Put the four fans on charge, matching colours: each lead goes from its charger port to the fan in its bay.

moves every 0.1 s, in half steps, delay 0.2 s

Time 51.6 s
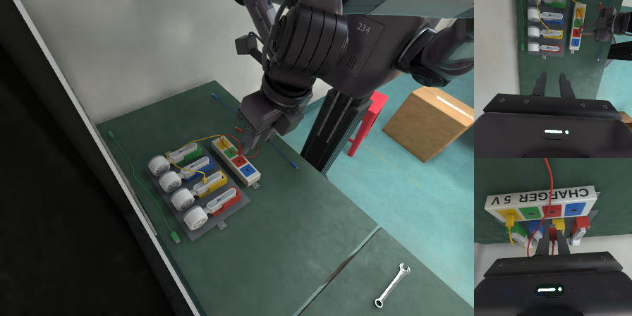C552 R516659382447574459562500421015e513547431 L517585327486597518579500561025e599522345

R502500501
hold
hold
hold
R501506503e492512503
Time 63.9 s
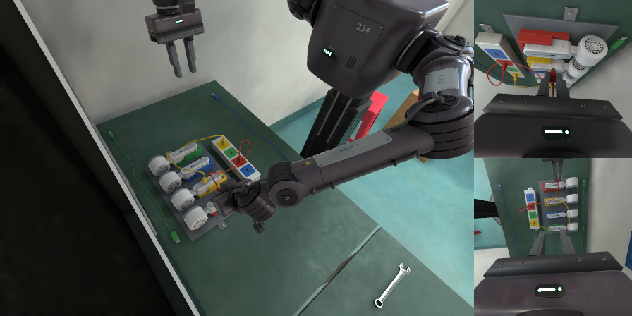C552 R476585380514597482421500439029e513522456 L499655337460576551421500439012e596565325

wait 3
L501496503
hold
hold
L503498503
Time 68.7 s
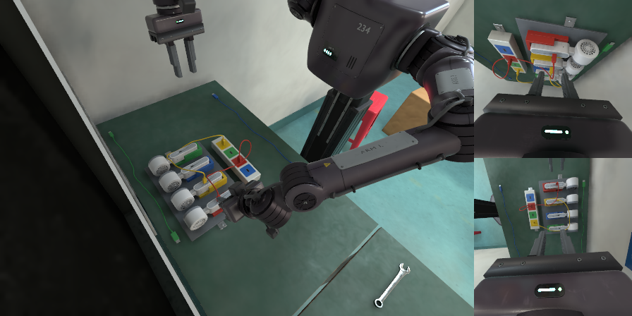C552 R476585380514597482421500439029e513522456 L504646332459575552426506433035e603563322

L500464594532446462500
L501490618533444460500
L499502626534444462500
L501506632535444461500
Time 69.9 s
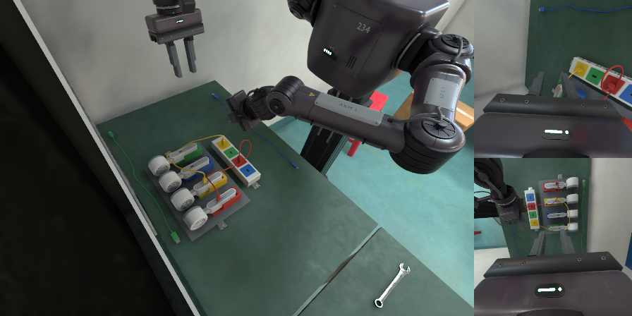C552 R476585380514597482421500439029e513522456 L503637405457571555560569458035e597577325

L501506632536446459500e440544563
L500508629537446460500e447554571
L502514625537446460500e453556578
L503528608536448457500
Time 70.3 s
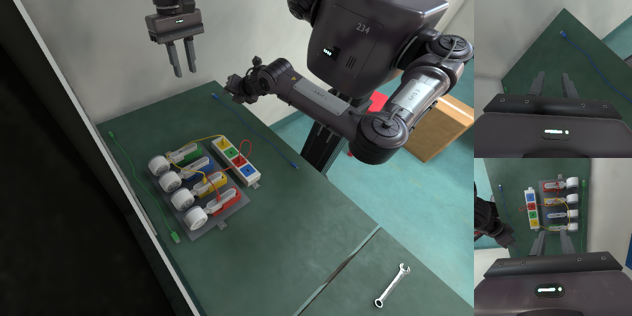C552 R476585380514597482421500439029e513522455 L503639434456570557586550506035e584587337

L505548589536450459500
L503568567530456465500
L503576547525466474500
L504562530515480485500
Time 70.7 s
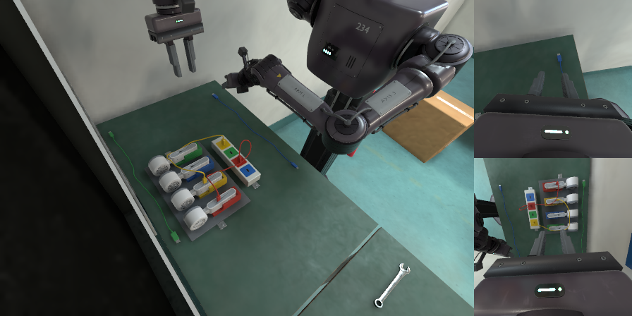C552 R476585380514597482421500439029e513522455 L503647457455568558586514550035e577601353

L503540519507492494500
L503518508501498498500
hold
hold
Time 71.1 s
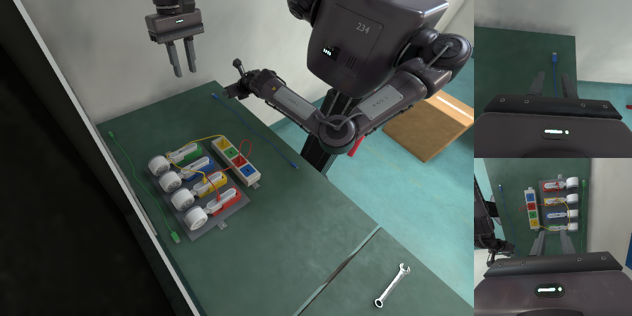C552 R476585380514597482421500439029e513522455 L502659464455567559579500561035e579612361

hold
hold
hold
L503498497
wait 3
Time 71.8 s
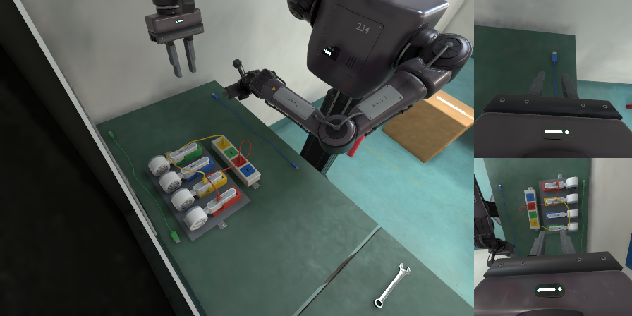C552 R476585380514597482421500439029e513522455 L503659463455567558579500561035e579612362

B500496500
B499486500
B499472500
B499461500
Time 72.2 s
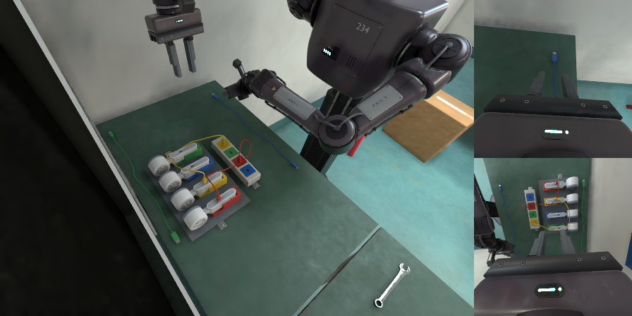C552 R476585380514597482421500439029e513522456 L502659464455567558579500561035e578612362

B498456500
B498458500
B499467500
L508496492502500501500 B499480501
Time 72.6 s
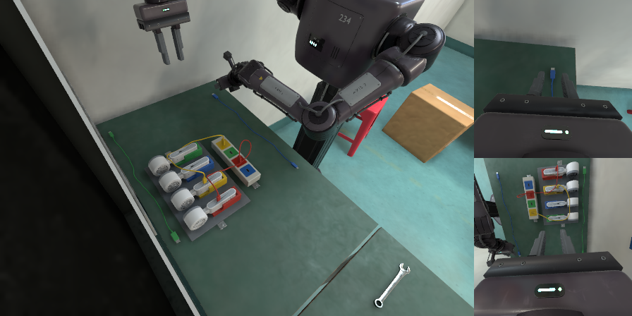C552 R465585395514597482421500439029e504522468 L492659479455568558579500561035e570612375

hold
hold
hold
hold
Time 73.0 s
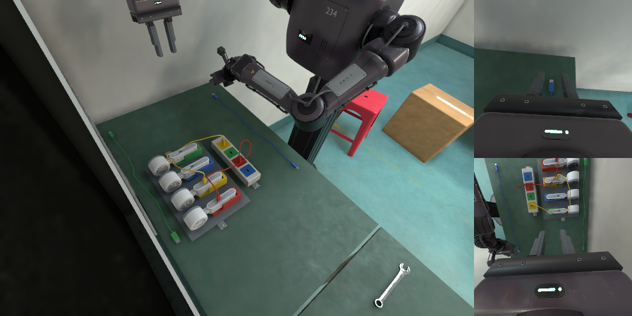C552 R461585401514597482421500438029e498522476 L488659484455567558579500561035e565612382

L496502509
hold
hold
hold
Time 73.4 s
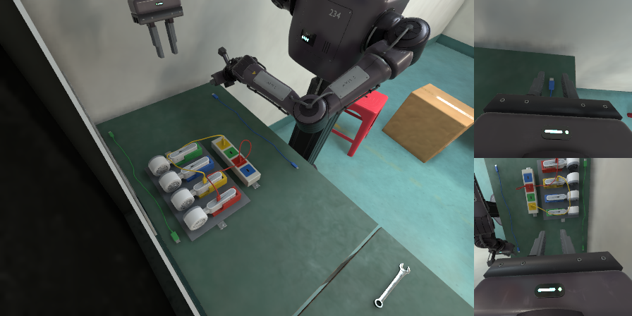C552 R462585400514597482421500438029e499522476 L488659484455567559579500561035e565612382

hold
hold
L502514501
L504532502
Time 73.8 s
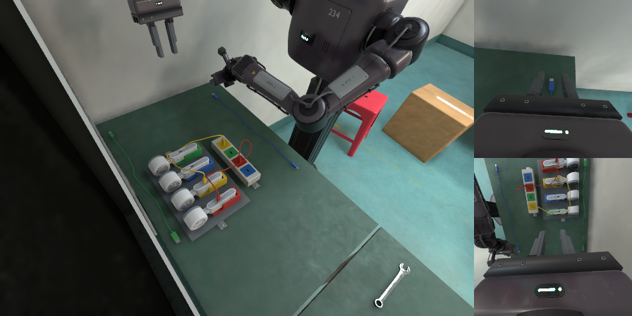C552 R462585400514597482421500438029e499522476 L488659484455567559579500561035e564612382

L504554502
L504572500
L504570500
L505558498
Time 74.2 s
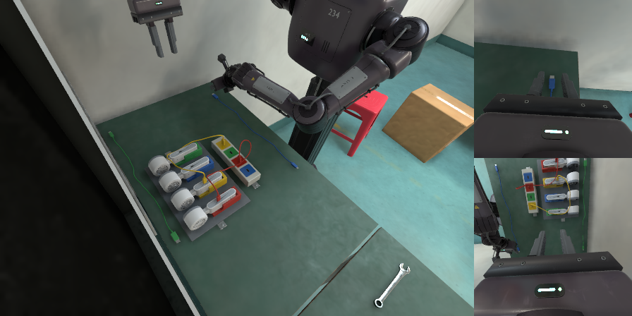C552 R461585401514597482421500438029e498522476 L488669484455567558579500561035e566614383

L503538499
L503520499
L503506499
hold
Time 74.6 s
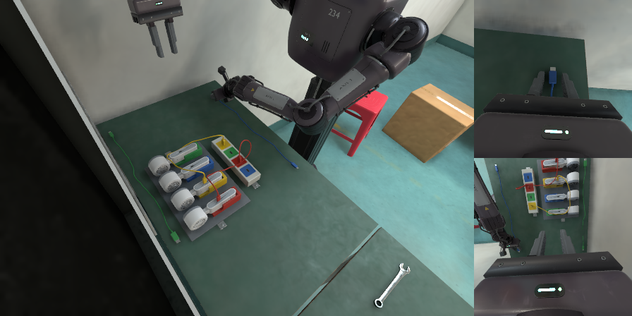C552 R462585400514597482421500438029e499522476 L488680484455567559579500561035e568619386

hold
L503498499500502500466
hold
hold
hold
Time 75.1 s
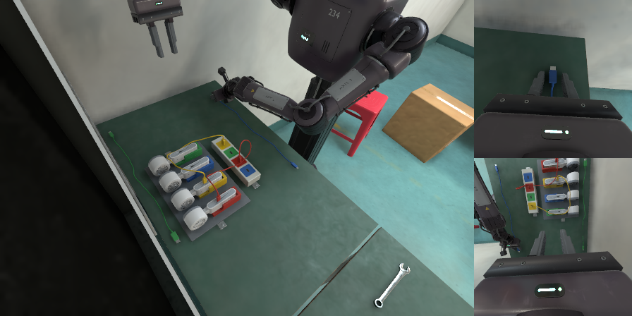C552 R462585401514597482421500438029e499522476 L488680484455567559579500561034e568619386

hold
hold
hold
hold
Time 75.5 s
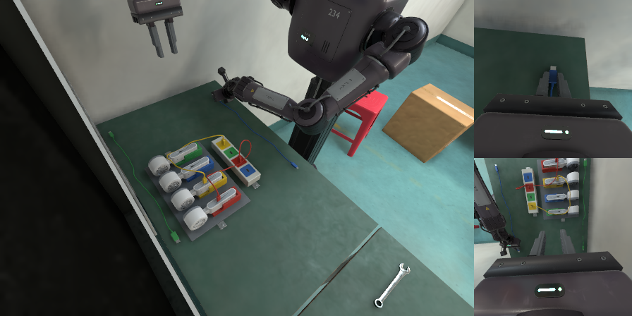C552 R462585400514597482421500438029e499522476 L488680484455567559579500561015e568619386

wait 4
L504500502
hold
hold
L502486501e495492496
L502470501499500502500e491486490
L502446496492502508500e488476484
L506430487482506512500
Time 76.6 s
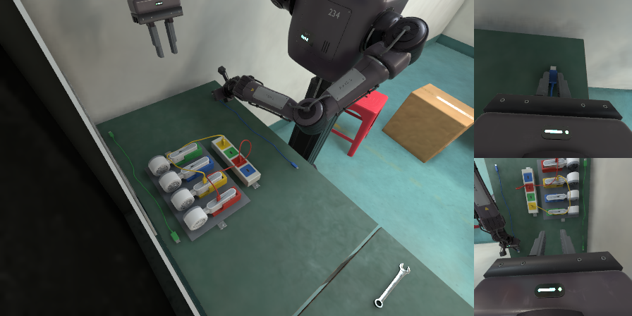C552 R462585400514597482421500438029e499522476 L488679484455567559579500561015e568618386

L513434460468514519500
L522448431456520525500
L532464403448524525500
L539474382444526523500e504428430
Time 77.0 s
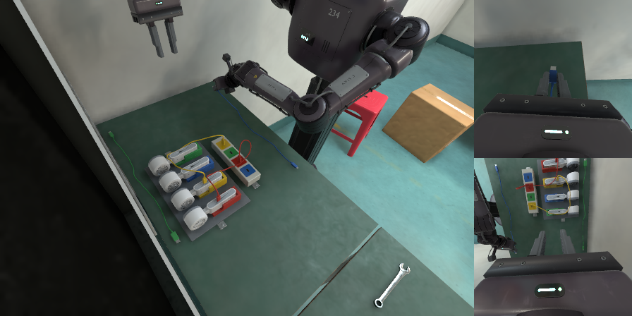C552 R462585401514597482421500438029e498522476 L490666478451572550583520553015e565611381

L540480373443528521500e511424430
L541482372442528518500e517426437
L543482372440528513500e518426444
L544480371439528510500e523430451
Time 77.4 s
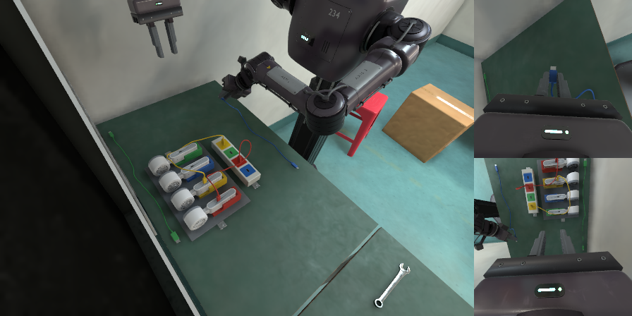C552 R462585400514597482421500438029e498522476 L498660452446579528584550521015e566596366

L542480370440530507500e529428458
L544482371440530502500
L544480371439530500500
L544478371439530495500
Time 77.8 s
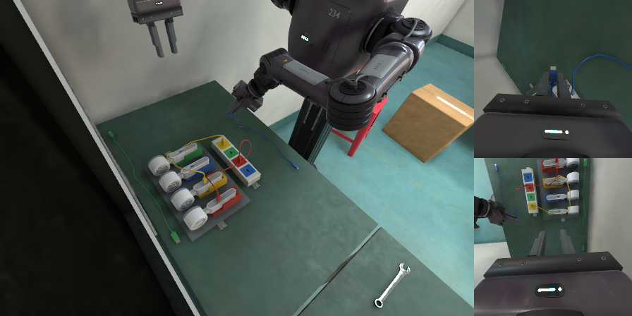C552 R462585400514597482421500438029e498522476 L507656424443582504580556477015e571580354

L544480371439528491500e532440477
L544482375439528489500
L540494384443526486500
L535512400448524484500
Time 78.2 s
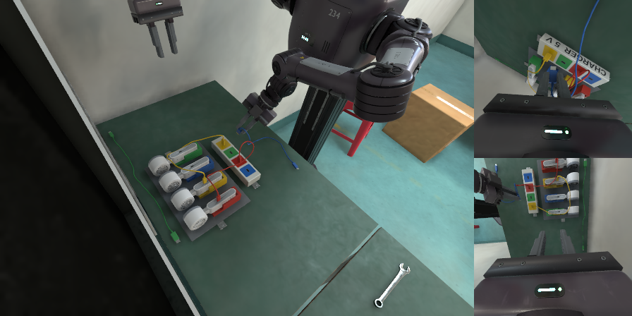C552 R462585400514597482421500438029e498522476 L516651396445581479572533439015e579567348

L528532421460518487500
L522542440475510491500e513506490
L514536463488504497500
L510522478
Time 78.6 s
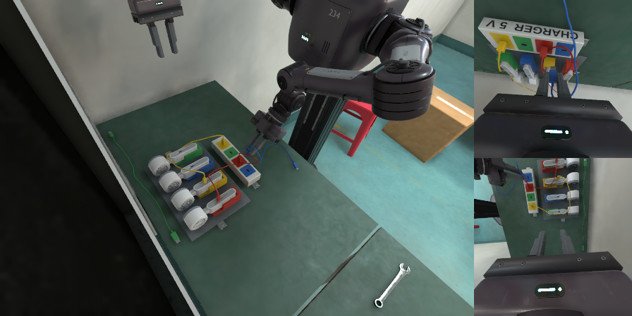C552 R462585400514597482421500438029e498522476 L523655376448576461562502422015e585563344

L508508492
L504500500
hold
hold
